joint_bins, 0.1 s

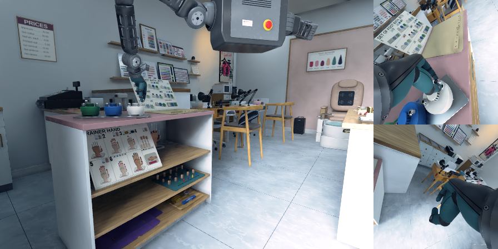R joints 98 70 -75 110 76 -81 40, 544 -333 1260, 1 0 -100, 100 -1 1, 11, tips 17 29 107, 17 65 108, 7 44 74, -10 40 66. L joints 36 119 -98 123 34 9 34, 221 502 899, 0 1 -100, -93 36 0, 5, tips 16 -32 124, 16 -61 125, 7 -45 63, -10 -43 56. Torso joints 428. Base. Camera -900 531 916, 96 -25 -15, -25 -97 0

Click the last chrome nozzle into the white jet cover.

128 128 128 128 128 128 128 29 128 128 128 128 128 128 128 128 128 128 128 128 132 128 124 127 128 128 126 0 128 128 128 128 128 128 128 128 128 128 128 128 128 128 128 128
